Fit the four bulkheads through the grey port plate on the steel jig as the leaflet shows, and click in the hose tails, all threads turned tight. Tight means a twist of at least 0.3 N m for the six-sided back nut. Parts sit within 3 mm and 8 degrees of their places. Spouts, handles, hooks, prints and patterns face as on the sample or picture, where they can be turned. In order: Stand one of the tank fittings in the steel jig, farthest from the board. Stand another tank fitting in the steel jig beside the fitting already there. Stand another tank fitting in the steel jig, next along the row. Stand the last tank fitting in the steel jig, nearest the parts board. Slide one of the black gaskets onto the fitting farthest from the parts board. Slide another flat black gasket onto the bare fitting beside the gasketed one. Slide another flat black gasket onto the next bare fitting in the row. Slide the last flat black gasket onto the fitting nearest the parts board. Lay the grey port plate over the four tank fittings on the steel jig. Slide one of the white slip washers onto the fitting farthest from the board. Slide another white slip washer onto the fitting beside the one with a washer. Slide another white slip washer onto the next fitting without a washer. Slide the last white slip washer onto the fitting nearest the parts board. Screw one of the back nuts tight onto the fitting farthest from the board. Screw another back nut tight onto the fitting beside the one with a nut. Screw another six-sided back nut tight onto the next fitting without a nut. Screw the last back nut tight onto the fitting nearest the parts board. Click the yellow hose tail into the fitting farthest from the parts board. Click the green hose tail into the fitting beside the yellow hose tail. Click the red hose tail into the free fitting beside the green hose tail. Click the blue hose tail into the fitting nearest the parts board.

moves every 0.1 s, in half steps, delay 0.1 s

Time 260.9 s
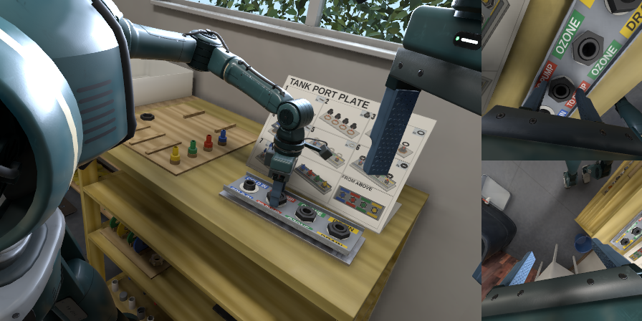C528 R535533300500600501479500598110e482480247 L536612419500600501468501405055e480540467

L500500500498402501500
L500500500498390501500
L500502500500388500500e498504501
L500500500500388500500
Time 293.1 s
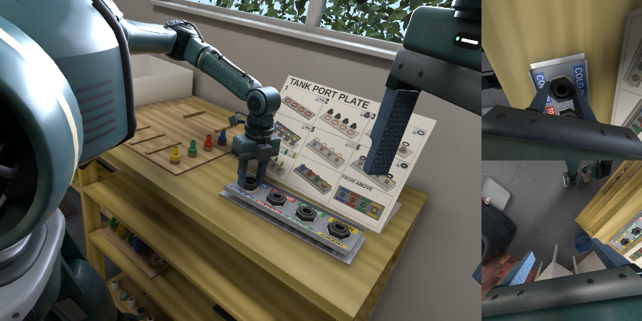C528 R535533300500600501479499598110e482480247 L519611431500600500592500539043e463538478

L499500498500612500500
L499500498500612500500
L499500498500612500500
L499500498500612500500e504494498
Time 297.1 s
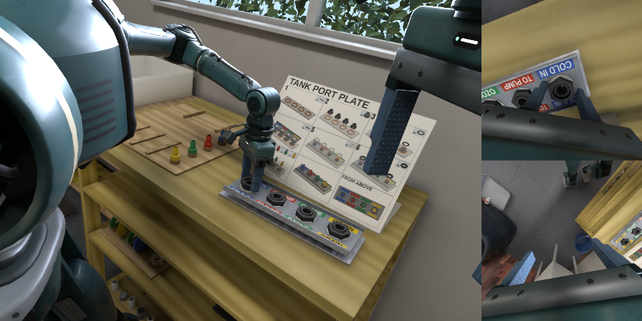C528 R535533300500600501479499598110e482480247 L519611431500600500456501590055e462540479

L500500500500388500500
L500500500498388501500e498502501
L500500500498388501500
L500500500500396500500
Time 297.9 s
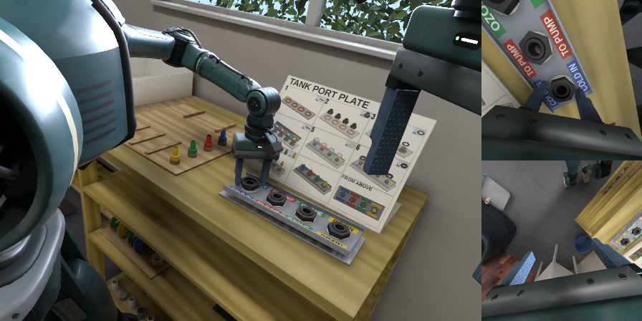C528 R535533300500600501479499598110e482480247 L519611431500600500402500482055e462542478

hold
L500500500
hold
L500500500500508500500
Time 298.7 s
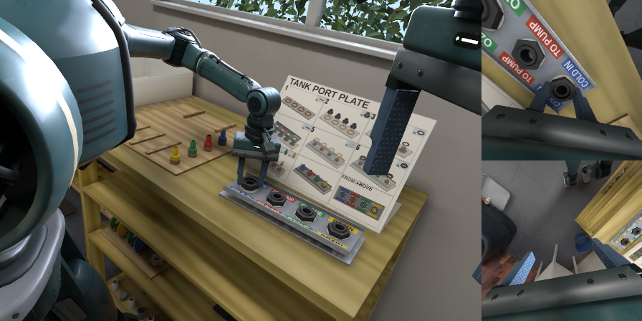C528 R535533300500600501479500598110e482480247 L519611431500600499401500512043e462541478

L500502500500612500500
L500502500500612500500
L500502500500612500500e501488502
L500500500502612499500
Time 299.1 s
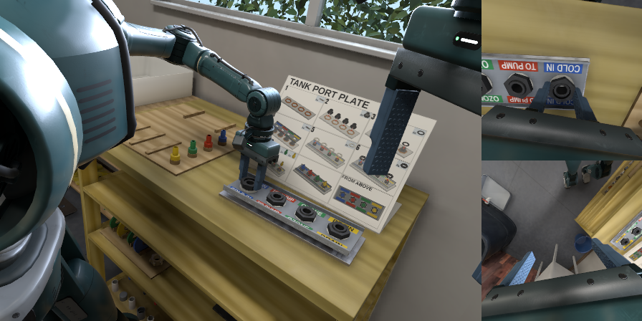C528 R535533300500600501479500598110e482480247 L519611431500600500440500580043e462541478

L500500500501612497500
L500502500499612498500
L500502500500612500500
L500502500502612499500e506494498
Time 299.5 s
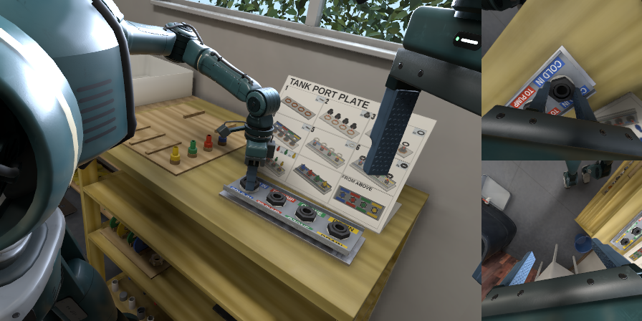C528 R535533300500600501479500598110e482480247 L519611431500600499516501599043e462539479

L499502498502612499500
L500500500500612500500
L500502500500612500500e504494498
L499502498500612500500
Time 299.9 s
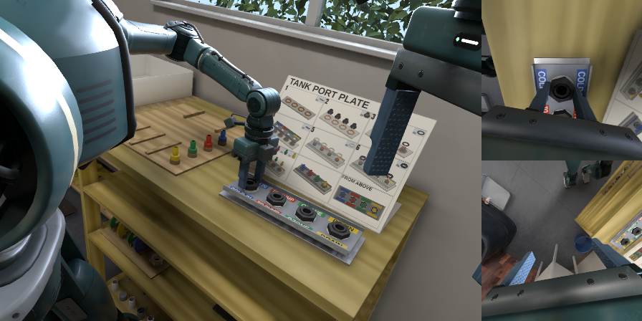C528 R535533300500600501479499598110e482480247 L519612431500600500582500557043e463538478

L499500498499612498500
L499500498499612498500
L499500498500612500500e504492498
L499500498500612500500
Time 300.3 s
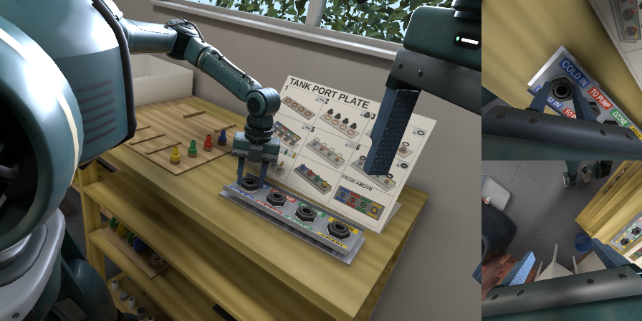C528 R535533300500600501479500598110e482480247 L519612431500600500598500480043e463537478

L499500498500612500500
L499500498500612500500
L499500498500612500500e504494498
L499500498500612500500
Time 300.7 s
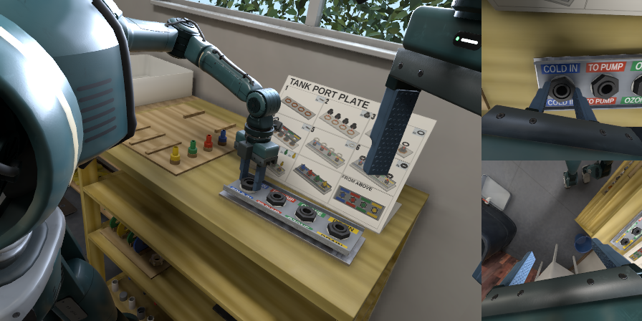C528 R535533300500600500479500598110e482480247 L519612431500600500553500415043e464536478

L499500498500612500500
L499500498500604500500e502494499
L499500498500566500500
L499500498498526501500
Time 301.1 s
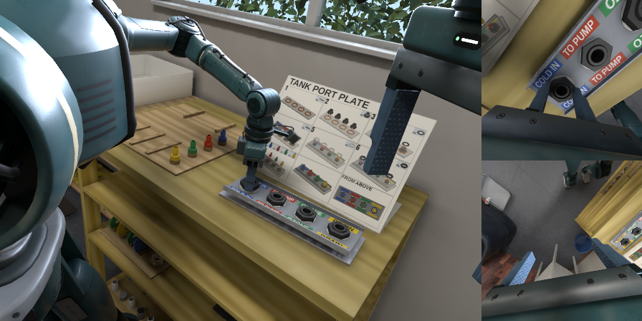C528 R535533300500600501479500598110e482480247 L519612431500600500478500403043e464535478

hold
hold
L499500498499500498512
hold
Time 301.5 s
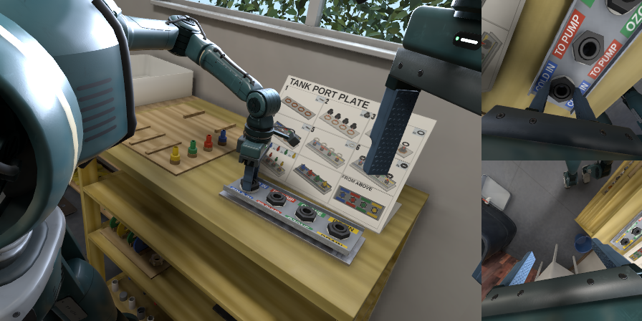C528 R535533300500600501479500598110e482479247 L519612431500600500466500406043e464535478

L500500500500498500500
hold
L501500502500492500500
L500500500500456500500
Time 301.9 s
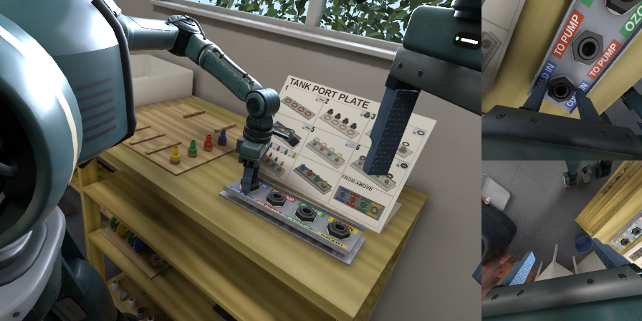C528 R535533300500600501479499598110e482479247 L519612431500600500467500406055e464535478

L500500500498414501500
L500500500498392501500e500502500
L501500502500388500500
L500500500500390500500
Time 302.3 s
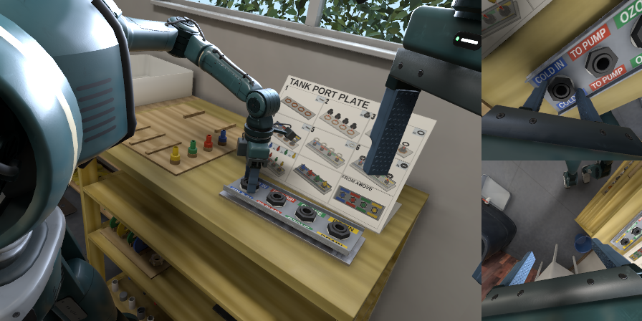C528 R535533300500600501479499598110e482480247 L519612431500600499517499401055e464535478

L500500500500390500500
L500500500500388500500e500502500
L500500500498388501500
L500500500498388501500
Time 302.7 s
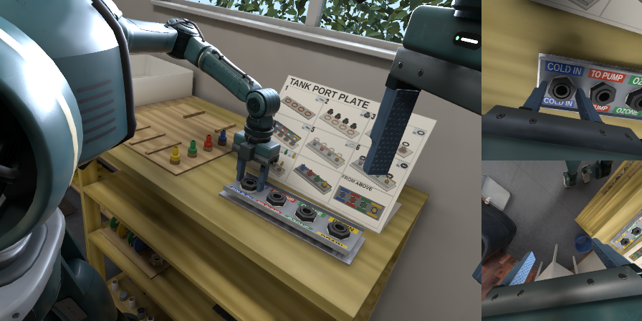C528 R535533300500600501479500598110e482480247 L519612431500600500583500444055e463537478

L500500500500388500500
L500500500500388500500e500500500
L500500500500390500500
L500500500498390501500
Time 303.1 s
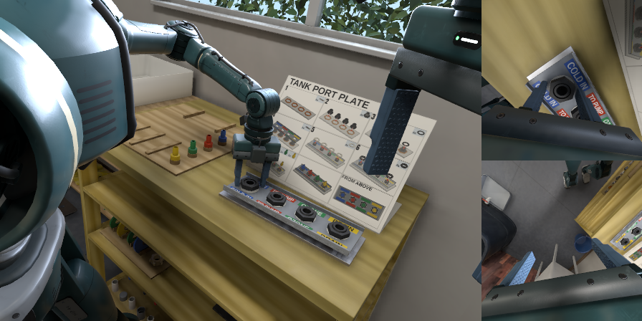C528 R535533300500600501479500598110e482480247 L519612431500600500598500521055e463538478

L500500500498388501500
L500500500500388500500e498504501
L500500500500388500500
L500500500500390500500
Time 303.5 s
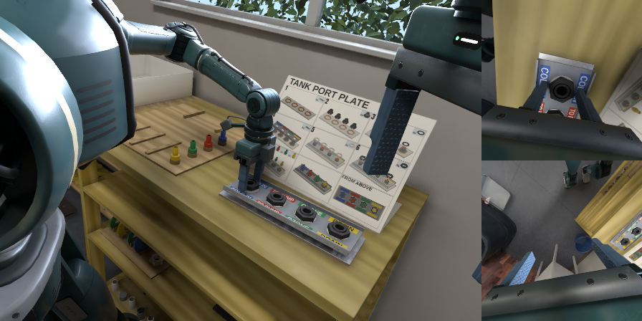C528 R535533300500600501479500598110e482480247 L519612431500600500553500585055e463539478

L500500500498388501500e496504502
L500502500498388501500
L500500500500388500500
L500500500500390500500e498504501
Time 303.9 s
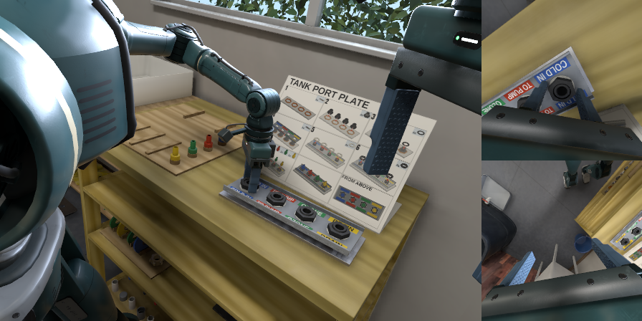C528 R535533300500600501479500598110e482480247 L519612431500600500475500597055e462540478

L500500500500390500500
L500500500498388501500
L500500500498388501500
L500500500500388500500e498502501
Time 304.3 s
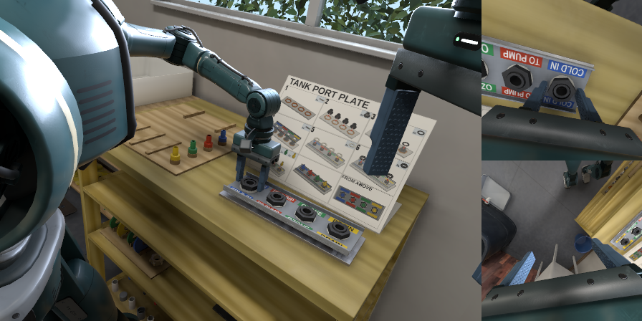C528 R535533300500600501479499598110e482480247 L519612431500600500413500550055e462541478

L500500500500396500500
L500500500500434500500
L498500501500474500500
hold
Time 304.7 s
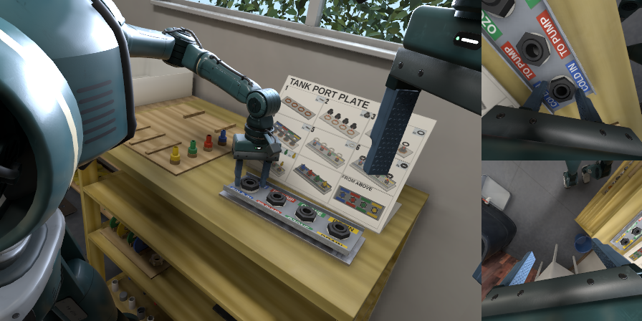C528 R535533300500600501479499598110e482480247 L519612431500600500401500484055e462542478

L500500500500500500481
hold
hold
hold
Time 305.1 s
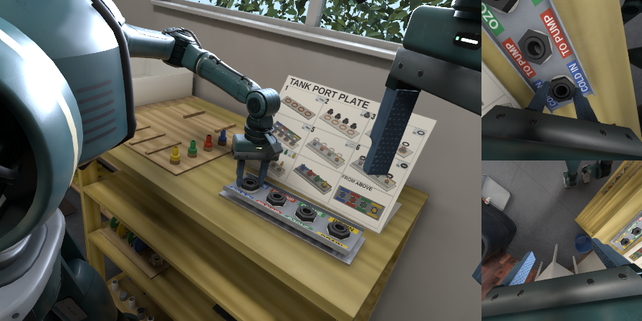C528 R535533300500600501479500598110e482480247 L519612431500600500402500481044e462542478

L499500498500508500500
L499500498500546500492
L499500498500586500500
L499500498500606500500e501488502
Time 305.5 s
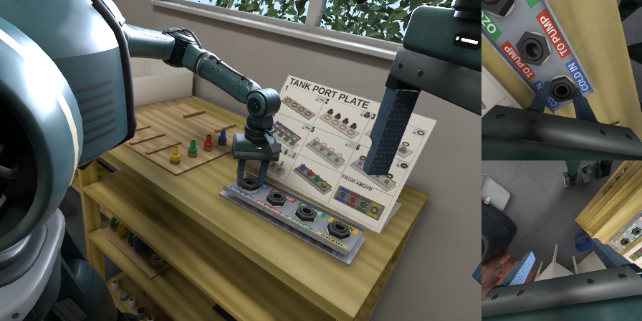C528 R535533300500600501479500598110e482480247 L519612431500600500400500494043e462542478

L499500498500610500500
L499500498500612500500
L499500498500612500500
L499500498500612500500
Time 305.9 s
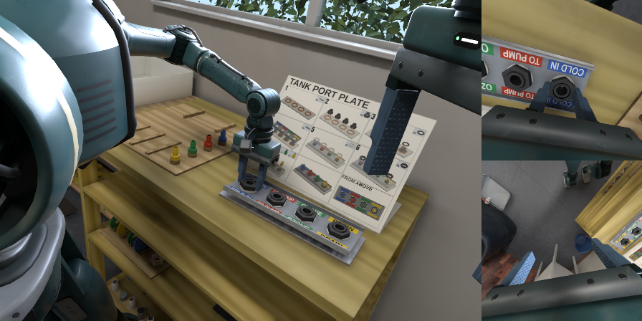C528 R535533300500600501479500598110e482480247 L519612431500600500425500566043e462541478

L499500498500612500500e501488502
L499500498500612500500
L499500498500612500500
L499500498500612500500
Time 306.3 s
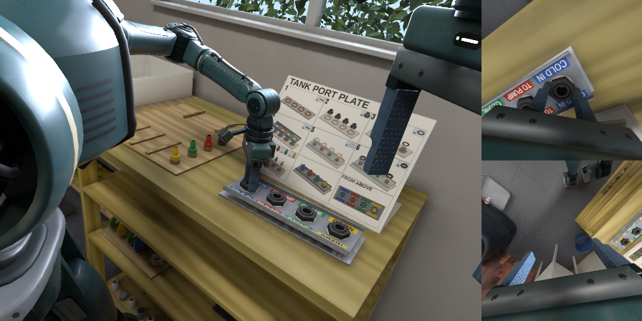C528 R535533300500600501479500598110e482480247 L519612431500600500496500600043e463539478

L500500500500612500500
L500500500500612500500e501488502
L500500500502612499500
L500500500502612499500
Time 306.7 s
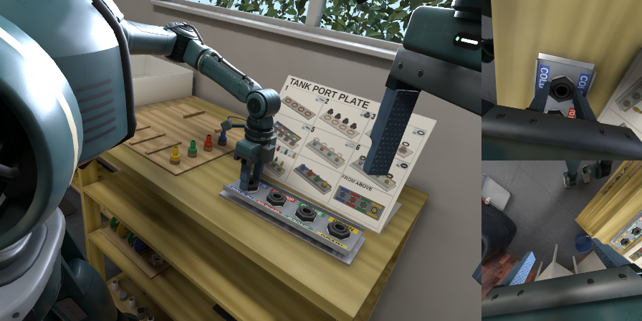C528 R535533300500600501479499598110e482480247 L519612431500600499569500572043e463538478

L500500500500612500500
L500500500500612500500
L500500500499612498500e502494499
L500500500499612498500
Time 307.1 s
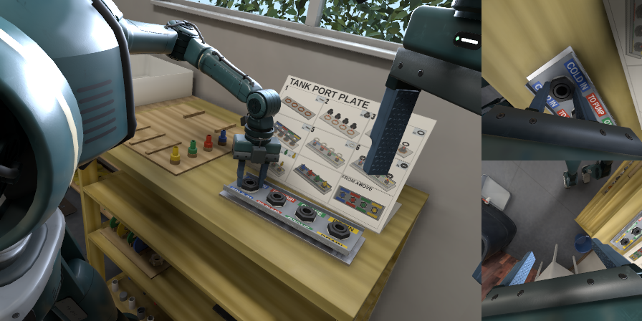C528 R535533300500600501479499598110e482480247 L519612431500600500600500500043e463538478

L500500500502612499500
L500500500502612499500e504494498
L500500500500610500500
L500500500499610498500
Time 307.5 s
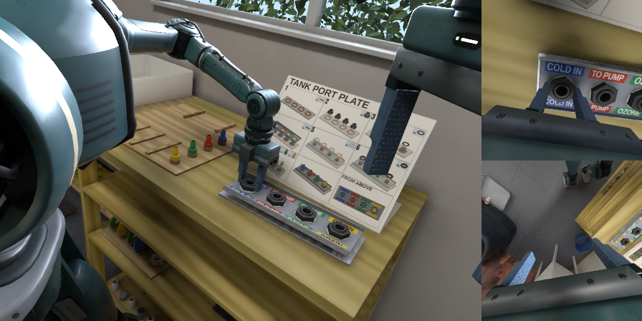C528 R535533300500600501479500598110e482480247 L519612431500600500569500428043e464536478

L500500500499612498500e500494500
L502500499500612500500
L502500499500604500500
L502500499499568498500
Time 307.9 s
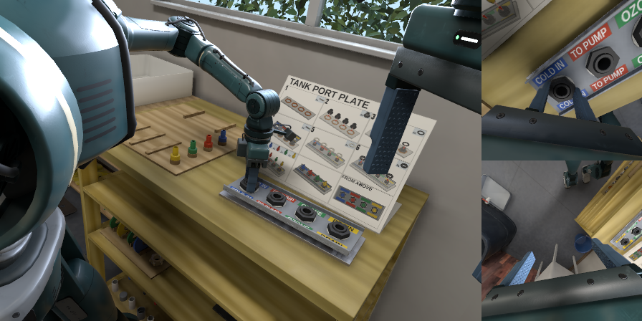C528 R535533300500600501479500598110e482480247 L519613431500600500496500400043e464535478

hold
hold
hold
L501500497499500498512
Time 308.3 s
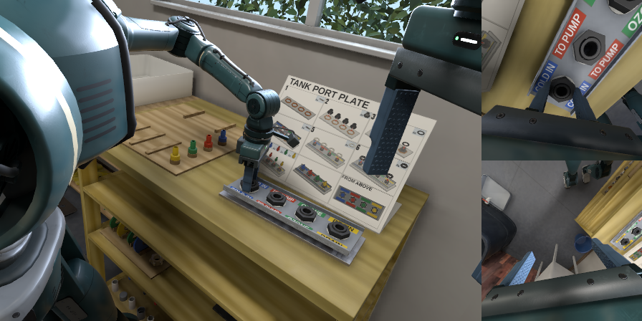C528 R535533300500600501479500598110e482480247 L519613431500600500467500406043e464535478

hold
L500500500500500500500
hold
L498500501500476500500
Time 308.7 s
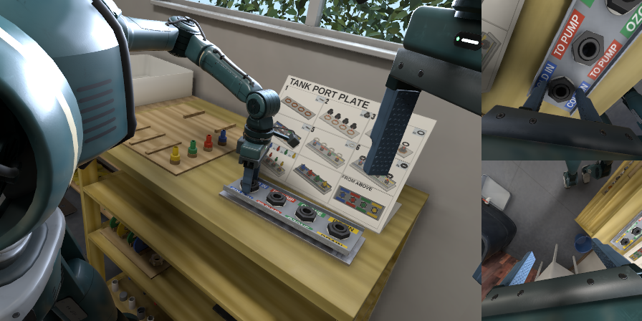C528 R535533300500600501479499598110e482480247 L519613431500600500467500406055e464535478

L500500500500432500500e502498499
L500500500498400501500
L500500500498390501500
L500500500500390500500
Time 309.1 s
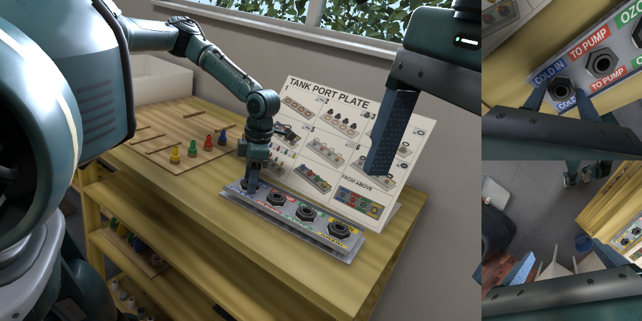C528 R535533300500600501479499598110e482480247 L519612431500600499517499401055e464535478

L500500500500390500500e500502500
L500500500500388500500
L500500500500388500500
L500500500500388500500e498504501
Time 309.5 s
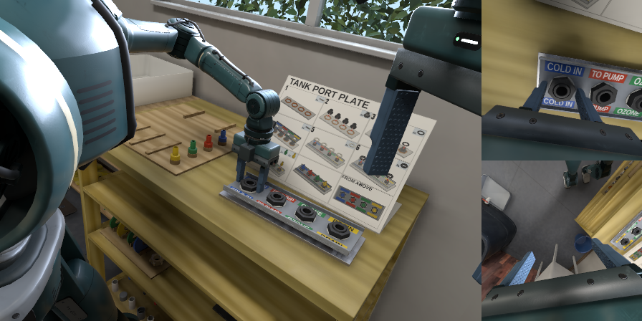C528 R535533300500600501479499598110e482480247 L519613431500600500583500444055e464536478

L500502500498388501500
L500500500498388501500
L500500500500388500500e498502501
L500500500500390500500
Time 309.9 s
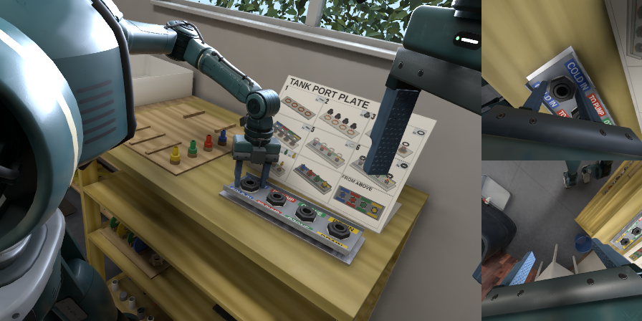C528 R535533300500600501479500598110e482480247 L519613431500600499598500521055e463538478

L500500500500390500500
L498500501498388501500
L500500500498388501500e498502501
L500500500500388500500
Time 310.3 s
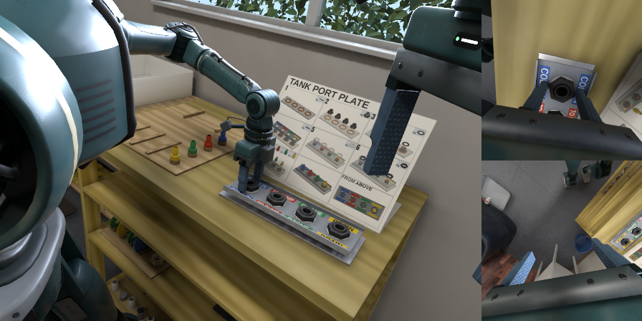C528 R535533300500600501479500598110e482480247 L519613431500600500553500585055e463539478

L502500499500388500500
L500500500500390500500
L500500500498390501500e498504501
L500500500498388501500
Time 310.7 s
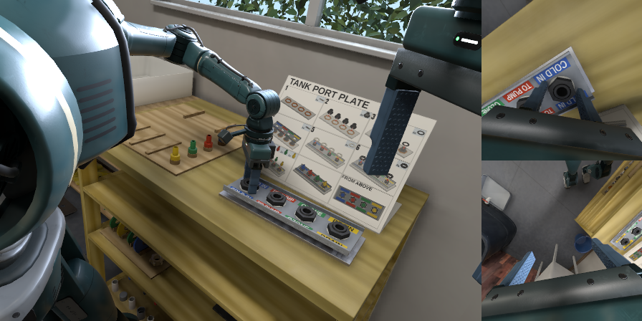C528 R535533300500600501479499598110e482480247 L519613431500600500476500597055e462540478

L500500500500388500500
L500500500500388500500
L500500500500390500500e498502501
L498500501500388500500
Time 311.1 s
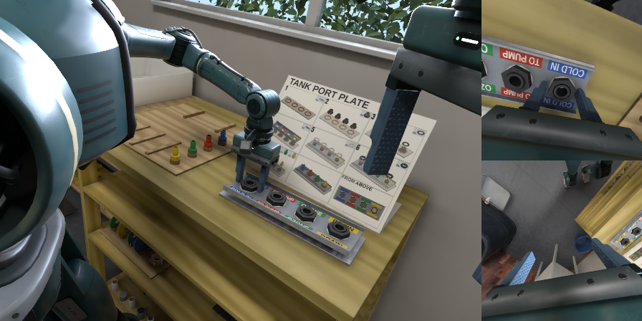C528 R535533300500600501479499598110e482480247 L519613431500600500413500549055e462542478

L500500500500388500500
L500502500500412500500
L500500500499456498500
L500500500
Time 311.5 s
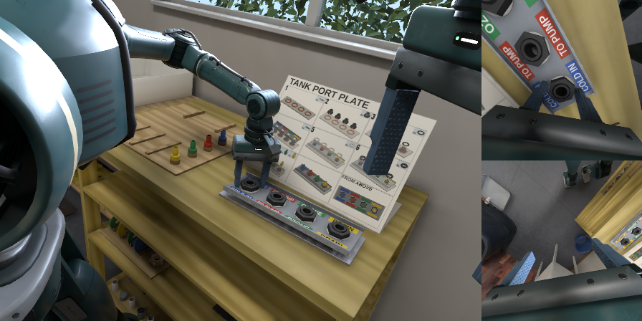C528 R535533300500600501479500598110e482480247 L519613431500600500401500483055e462543478

hold
L500500500500500500481
L500500500
hold
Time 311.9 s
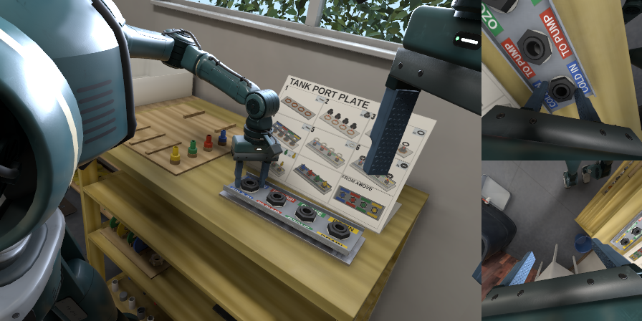C528 R535533300500600501479500598110e482480247 L519613431501600500402501481048e461543478

hold
hold
L500500500500500500492
L500500500500524500500
L500500500500566500500e503488501
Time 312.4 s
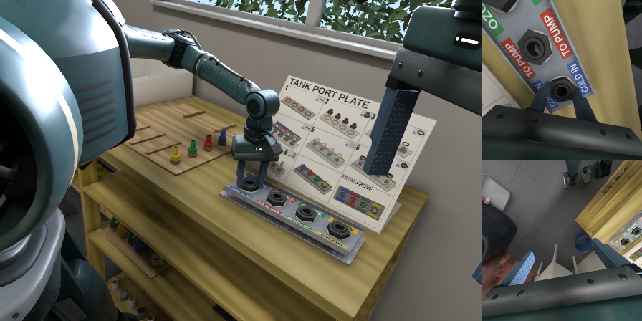C528 R535533300500600501479499598110e482480247 L519613431501600500402500483043e461543478

L500500500500598500500
L500500500502608499500
L500500500502608499500
L500500500502608499500
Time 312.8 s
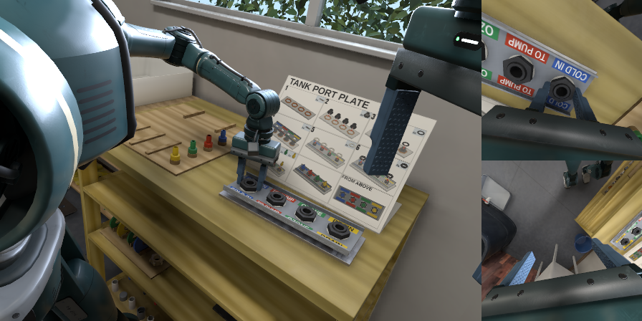C528 R535533300500600501479499598110e482480247 L519613431501600500413501549043e462542478

L500502500500610500500e503488501
L500502500500610500500
L500502500502610499500
L500500500502608499500
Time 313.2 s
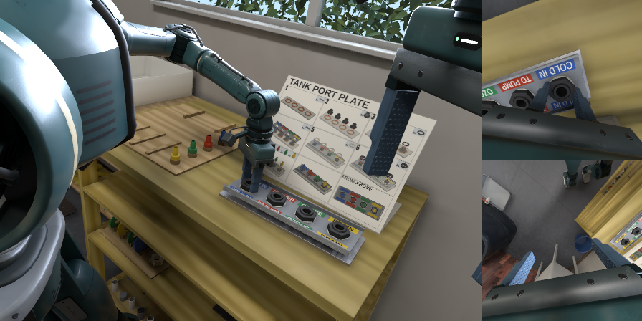C528 R535533300500600501479499598110e482480247 L519613431500600499473501596043e462540478

L500500500502610499500
L500502500502610499500e504494498
L500502500502608499500
L500502500500608500500
